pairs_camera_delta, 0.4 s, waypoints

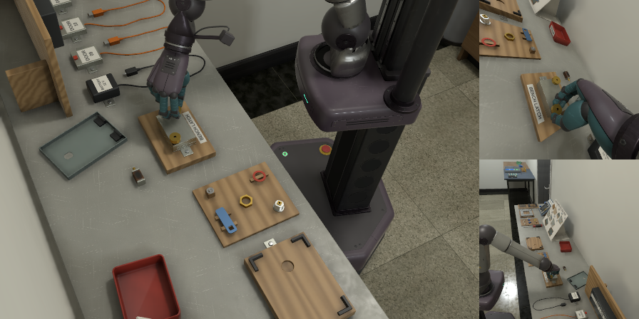R -144 -116 1261, -5 59 81, -34 75 -57, 17, tips 15 30 124, 24 61 125, 6 63 124, -10 42 56, -22 42 51. Base. Camera 1013, 6 -59 -80

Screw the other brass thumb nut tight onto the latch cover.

position x=-1 y=+0 z=+0 rotation rx=-1.7 ry=+20.0 rz=+27.4 grip=-15 thumb thumb_x=+2 thumb_y=+14 thumb_z=-4 index index_x=-1 index_y=-6 index_z=-2 middle middle_x=+0 middle_y=-5 middle_z=-2 ring ring_x=+0 ring_y=+2 ring_z=-1 little little_x=+0 little_y=+0 little_z=+0 | base forward=+0 left=+0 turn_left=+0.0
